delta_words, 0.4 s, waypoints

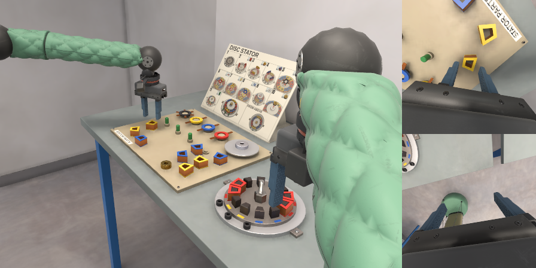R 150 313 382, 0 100 0, 57 0 -82, 110. L -175 518 1223, 0 100 0, -88 0 47, 46. Camera 1437, 1 44 90, 100 -2 0

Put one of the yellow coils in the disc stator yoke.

R right 0 tipaway 0 L down 36 near 1 tipaway 0
